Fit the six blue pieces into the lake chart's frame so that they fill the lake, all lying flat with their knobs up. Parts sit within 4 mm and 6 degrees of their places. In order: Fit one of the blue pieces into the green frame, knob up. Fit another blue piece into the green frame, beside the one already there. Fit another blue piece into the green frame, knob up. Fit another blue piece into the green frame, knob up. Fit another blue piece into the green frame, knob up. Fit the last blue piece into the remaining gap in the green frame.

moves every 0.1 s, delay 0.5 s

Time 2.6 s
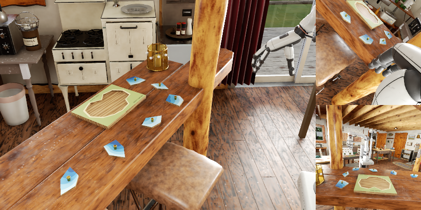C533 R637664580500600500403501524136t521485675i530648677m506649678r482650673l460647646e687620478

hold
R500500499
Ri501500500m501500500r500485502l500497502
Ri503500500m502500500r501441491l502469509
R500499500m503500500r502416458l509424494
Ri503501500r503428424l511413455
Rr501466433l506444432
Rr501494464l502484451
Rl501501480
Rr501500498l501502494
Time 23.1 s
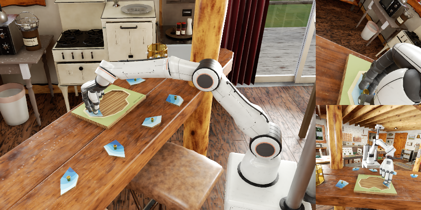C533 R424706564500600504434497575008t521551676i533579678m509581679r486561579l469559572e549631509

R527476551500503501500m500499500r500499507l501499506
R528483553500503500500
R528487553500503500500
R528493553501503500500r500500502
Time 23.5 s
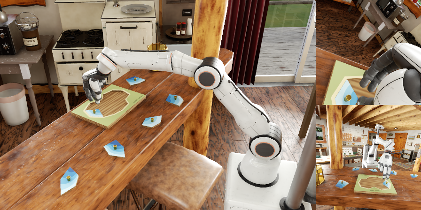C533 R429691573500600504436497576020t521546676i533586678m509588678r486559585l469557577e552630513

R529497553501503500500
R529501555501503501500
R529504555500503501500
R528510552500503501500
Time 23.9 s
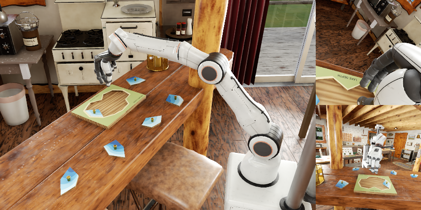C533 R439682592499600503439497579020t521546676i533586678m509587678r486557592l470555584e555629519

R528515551501503500500
R526521548501502500500
R524527545501502501500
R519534536501502501500
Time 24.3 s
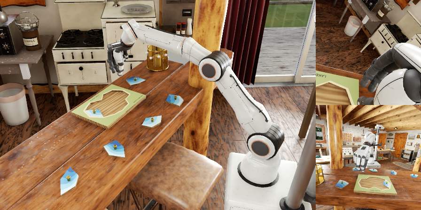C533 R451681616499600503442497581020t521546676i533586678m509587678r486557594l470555584e558632528

R513534523501502501500
R507527510
R503517502
R501507499
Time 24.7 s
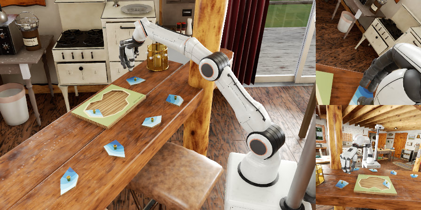C533 R463687638499600503445497583020t521546676i533587678m509587678r486557594l470555584e559638539

hold
R500498498
hold
hold
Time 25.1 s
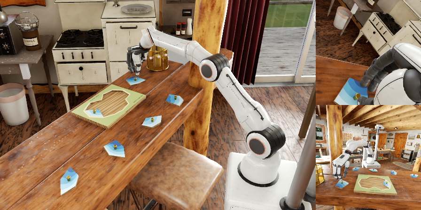C533 R469703650498600503447497585020t521546676i533587678m509587678r486557594l470555584e561642545

hold
hold
R501498498
hold
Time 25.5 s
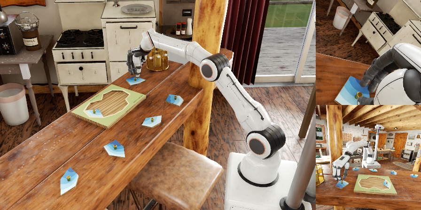C533 R469704650498600503447496585020t521546676i533587678m509587678r486557594l470555584e561642544

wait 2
R501507499
R500514499
R500516499500500499500
R500512499t500502500i500499500m500498500
R501508499t500504500i500497500m500495500
R501505499
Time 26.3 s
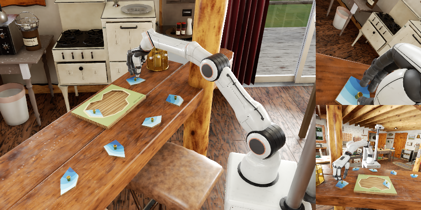C533 R469704650498600504447496585020t521546676i533587678m509587678r486557594l470555584e561641544

Rt500504500i500496500m500495500
Rt500504500i500496500m500495500
Rt500504500m500495500
Rt500504500i500496500m500501500
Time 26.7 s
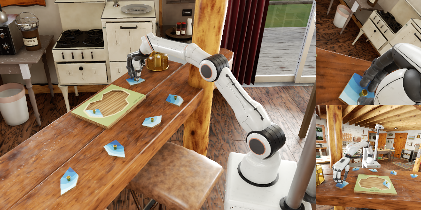C533 R469710650499600503447497585019t521546676i533586678m509587678r486557594l470555584e560642545

Rt500505500i500496500
Rt500503499i500499500m500497499
R501501499t501507498i499498499m500493498r500501497l500501497
Rt501511496i499496498m500490497r500500496l501501496
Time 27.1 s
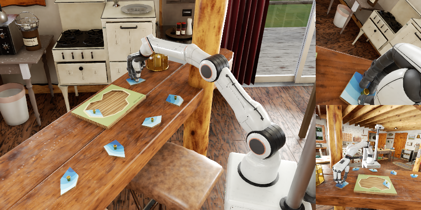C533 R469711650499600504447496585010t521551677i533582678m509581678r486557594l470555584e560642545

R501499499m500492497r500500496
R500493497t501512496i499495498m499492497r500500496l501501496
R499484494r500500496
R496472485r500501496l501501497
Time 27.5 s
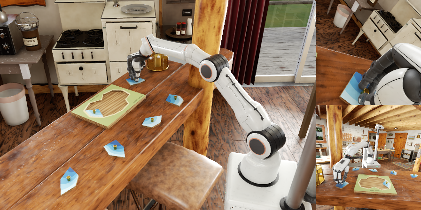C533 R469711650499600503447496585006t521553677i534580678m509581678r486557594l470555584e560643545

R493466473t500509497m500494497r500501496l500501497
R488467458t500508498i499496499m500495498r500501496l500501497
R485474448t500509497m500494497r499501496l500501497
R482481441t501511496i499495498r499501497l500501497
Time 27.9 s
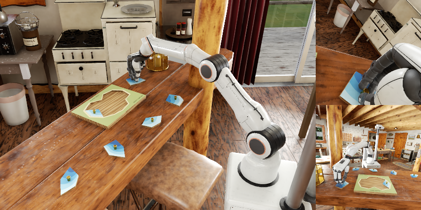C533 R469711649499600503447497585004t522554676i534579678m509579678r486557589l470556580e560642545

R481486439t501512496r499501497
R481492439r500502498l500501498
R481496438
R482500438r500502499
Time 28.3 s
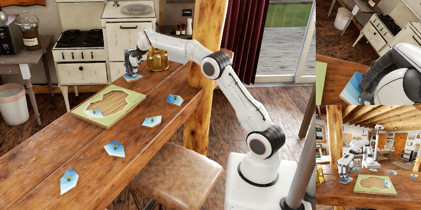C533 R465699639498600504447496585004t522554676i534579678m509578678r486558584l470558576e561635538

R482502439
R481507439
R482512442499500499500
R485517451
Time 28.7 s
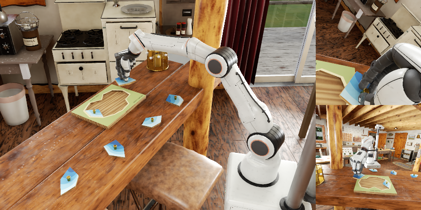C533 R455692611498600504447495585004t522554676i534579677m509578678r486559580l469559572e563624521

R488521460
R494520475
R498515488
R501507498
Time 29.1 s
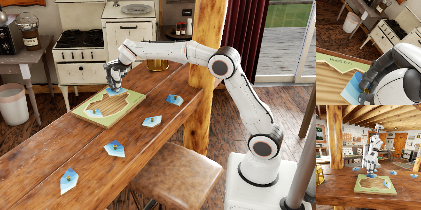C533 R447695585498600505447495585004t522554676i534579677m509578678r486561579l469560572e563621511

Rt499507498i499497499m500496498
hold
hold
hold
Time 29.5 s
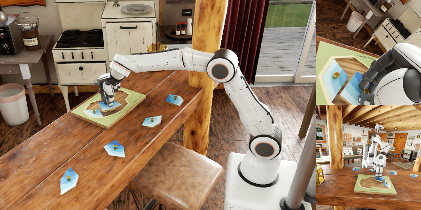C533 R442702570499600504447496585004t522554676i534579677m509578678r486561579l469560572e561622508

hold
R501499501
R501499502
hold
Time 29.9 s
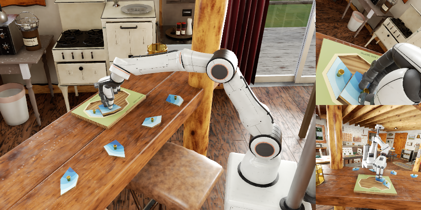C533 R442705570499600504447496585004t522553676i534579677m509578678r486561579l469560572e560622508

hold
hold
R502501500500498499500
R502503500500497498500
R502505500
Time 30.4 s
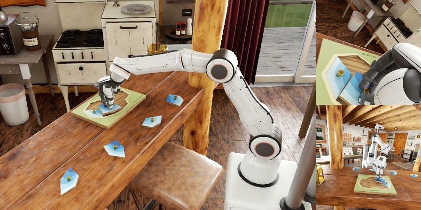C533 R442705570499600504447496585004t522553676i533579677m509578678r486561579l469560572e560622508

R501505499
R502505498
R502505497
R502503497
R501501497
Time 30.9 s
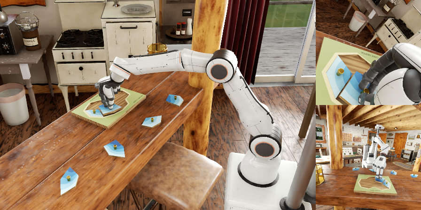C533 R442705570501600504445497583004t522553676i533579677m509578678r486561579l469560572e560622508

hold
hold
hold
hold
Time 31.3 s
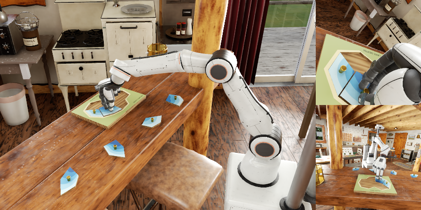C533 R442708570501600504445498583004t522553676i533579677m509578678r486561579l469560572e560622508

hold
R501500499t500509497i499496499m500495498
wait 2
Rt500507498
R501499499t500502499i500499499m500498499
R501498499t500499500i500501500m500501500
R501497499t500499500i500502500
R502491499t500498500i500502500m500502500
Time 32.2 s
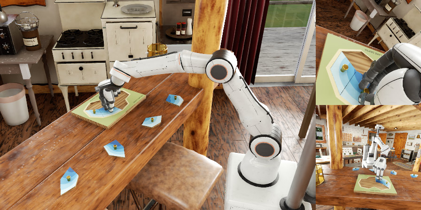C533 R442709569501600504445497583004t522554676i534580678m509579678r486561579l469560572e560622508

R503484499t500497500i500502500m500502500
R509472497500503500500t500494500i500505500m500508500r500499502l500499502
R517463495499506500500r500496505
R530460490500510501500m500505499r500497509l501497507
R541465486500513500500r500499506l501498504
R549474482500516500500r500500504l501498507
R553484482500518499500r500500503l501499506
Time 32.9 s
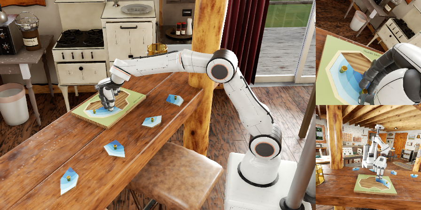C533 R443704569501600504445497584010t522551676i534583678m509581678r486561579l469560572e562621507

R555495481500519499500l501499506
R555503481500519499500r500500503l500500503
R555514482500519499500r500500503l500500501
R551522483500517498500r500500503
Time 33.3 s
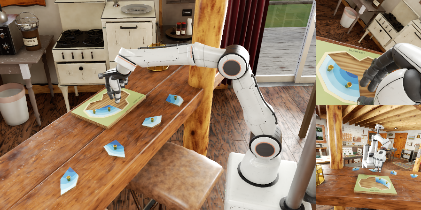C533 R456688564499600504459496591020t522546676i534587678m509588678r486558588l469557578e575613501

R539530487500513498500
R528535491500510498500
R516530495
R507520498499502498500
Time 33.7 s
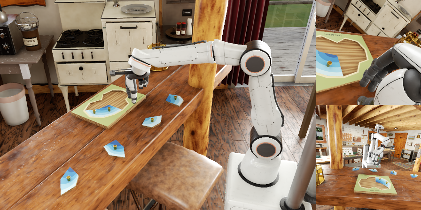C533 R479687555498600504486495599020t522546676i534587678m509588677r486557591l469556584e591608495

R503509500
hold
hold
hold
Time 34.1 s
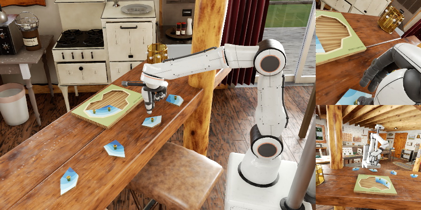C533 R493698550499600505503495600020t522546676i534587678m509588677r486557593l469556584e595607494

R501500500
hold
R501504501
R501511501
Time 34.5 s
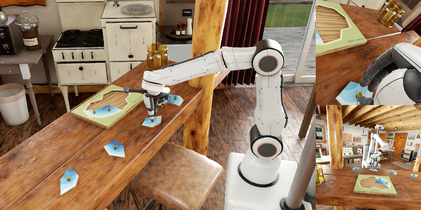C533 R495704550500600504505496600020t522546676i534587678m509588677r486557593l469556584e594607494

R501515501
R501514501
R501511501t500503500i500496500m500496500
R501507501
R501503500t500503500i500495500m500496500
Rt500503500i500495500m500496500
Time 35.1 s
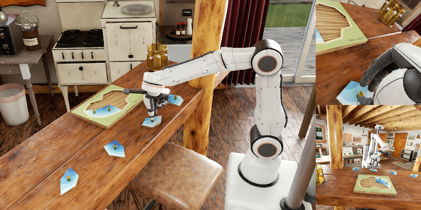C533 R495706550501600504505496600020t522546676i534587678m509588677r486557593l469556584e593607494

Rt500503500i500495500m500496500
Rt500503500i500495500m500499500
Rt500504500i500497500m500501500
Rt500504500i499500500
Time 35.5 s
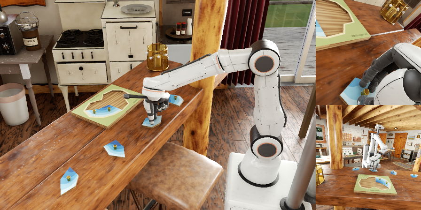C533 R495711550501600504505496600016t521548676i534584678m509585678r486557593l469556584e591607495

Rt500504500
Rt500504500
Rt500503499i500495499m500498499
R501498501t501507498i499493498m500495498r500500496l501500497
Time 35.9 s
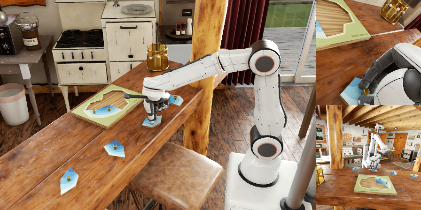C533 R495711550500600504505496600010t521550676i534579678m509582678r486557593l469556584e591607495

R500491501500499500500t501511496i499491497m500493497l501501496
R496481506500495501500i499494498r500500496
R491472513500489501500t501512496i499494498r500500496l501501496
R485470522500483501500m499494498r500500496
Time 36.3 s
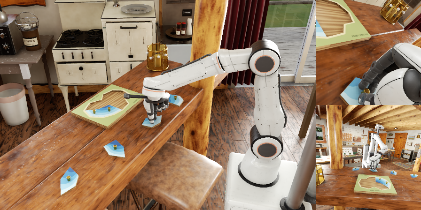C533 R495711550500600504504496600007t521553677i533580679m509584678r486557593l469556584e591607495

R479473530500477501500t501511497r500501496l501501497
R476480534499474501500r500501496l500501497
R475485536499472502500
R477490534499473503500r499501496l500501497
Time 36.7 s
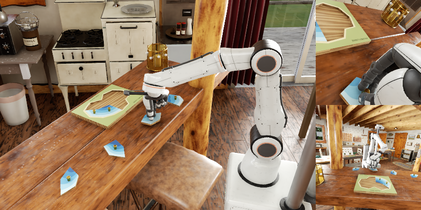C533 R493706552500600504499496600003t522555676i534576678m509582677r486557589l470557580e593607495

R478492532499476503500
R479495531499477503500r499501497l500501497
R481497528500479503500
R481498528500479503500r500502498
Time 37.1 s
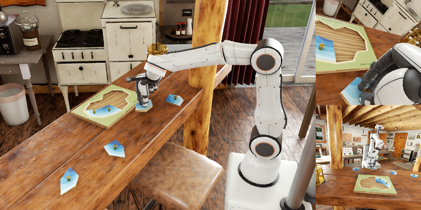C533 R484696564499600502465498594002t522555676i534576678m508582678r486558584l470558576e594607496

R481499528499479503500
R481502528498479502500
R480503528499479502500
R479505528499478502500
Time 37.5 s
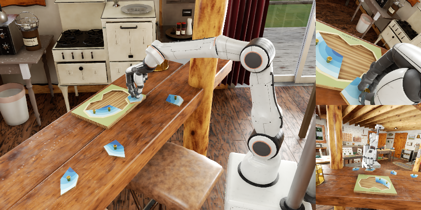C533 R474694578498600498434500575002t522555676i534575678m508582678r486559581l469559573e589609503

R479507529498477502500
R479510528498478502500
R481513525498481501500
R484515520498484501500
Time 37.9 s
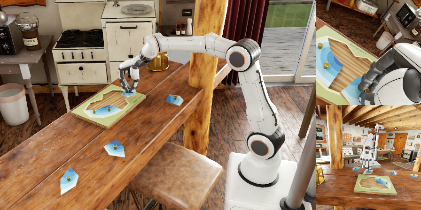C533 R466694590498600496413500550002t522555676i534575678m508582678r486560579l469559572e579614514

R490515513498489501500
R496513506499494501500
R499506501
R500501499
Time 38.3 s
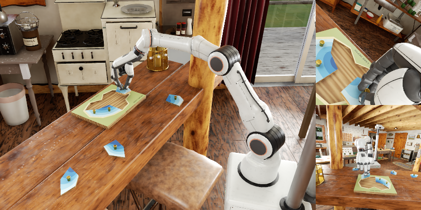C533 R456697602499600493402501519002t522555676i534575678m508582678r486560579l469559572e566627531

hold
hold
R501500498501495502500
R502501497501490503500
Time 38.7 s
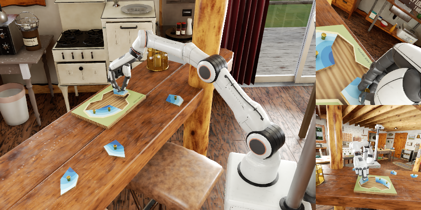C533 R453704608500600491400501504002t522555676i534575678m508582678r486560579l469559572e558642542

R502502498501492502500t500510497i499496499m500493497r499501500
R501502499
R501501499
R501502499
R501502501
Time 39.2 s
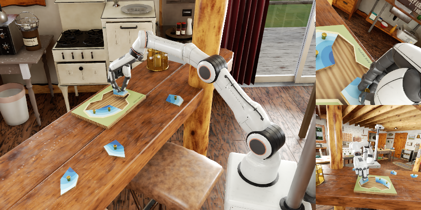C533 R452704607499600492400499500002t522555676i534575678m508582678r486560579l469559572e558643543

R500502503
R500502502501500500500
R501503499503500501500
R501503498505500502500
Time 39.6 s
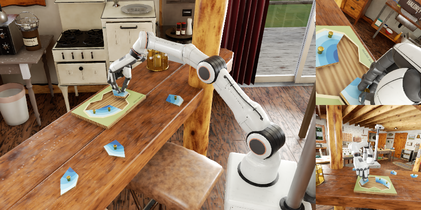C533 R453705607498600493400498495002t521555676i534575678m509582678r485561580l469559572e558644544

R502504498505500501500
R503503498504500501500
R503503498504500501500
hold
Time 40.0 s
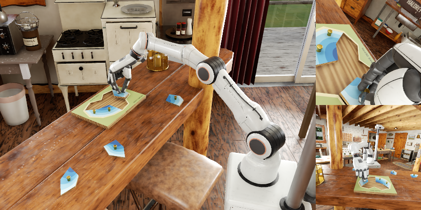C533 R452707608498600493400498495002t521554677i534575678m509581677r485561580l469559572e558644544

R502500499
hold
hold
Rt500505498i499498499m500497498
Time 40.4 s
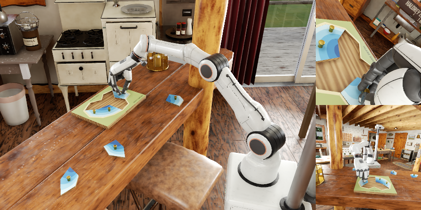C533 R453709608496600500400496494002t521555676i534575678m509581678r485561580l469559572e560639541

Rt500499500i500499500m500499500
R502499499i500501500m500501500
R501497499t500498500i500501500m500501500
R501491499t500498500i500502500m500502500
R501483497t500497500i500503500m500502500
R502470489500498500500t500493500i501512500m500507499r500499502l501498504
R502461478500496500500i499509500m500504500r500497509l500498505
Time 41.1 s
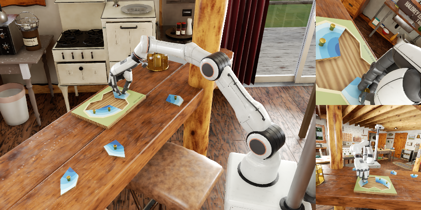C533 R453709608496600501400496494004t522554676i534576678m509583678r485561580l469559572e561638540

R502456463500493500500m500501500r500499507l501498508
R504459450500491500500r500499504l501498506
R504468441500490500500r500500503l500500504
R504476438499489499500r500500503l500500502
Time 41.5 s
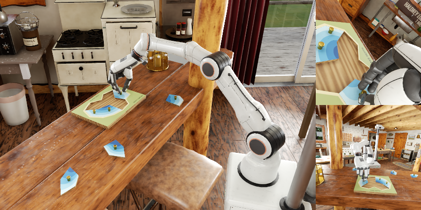C533 R453704607496600501400496494009t521552676i534579678m509586678r485561580l469559572e561638540

R504483436499488499500r500500503l501500503
R504488435499487499500r500500503l501500502
R505492433499487499500r500500503l501500502
R505497434499488499500r500499502l501500501
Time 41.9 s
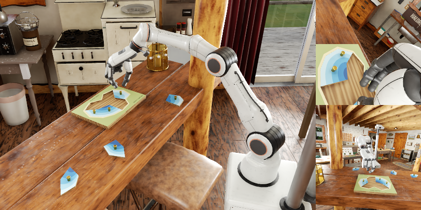C533 R454687590495600501402496483020t521547676i533587678m509588678r486558587l469556581e564629532

R504502435499488499500r500499502
R504505435498488499500
R504510434498488499500
R505515437499488500500
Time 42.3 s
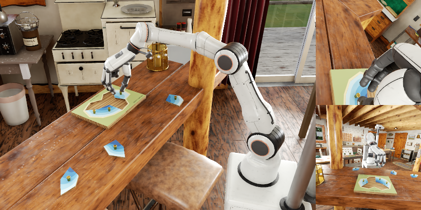C533 R455680559496600500407496464020t521546676i533587678m509588678r486558592l469556584e572618517

R505522440499489500500
R504528443499489500500
R503534455499491500500
R503537469499494500500
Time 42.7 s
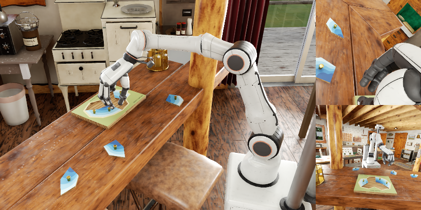C533 R456682534497600499414497450020t521546676i533587678m509588678r486557594l470556584e575614509

R503530484498497500500
R502520494
R501509500
hold
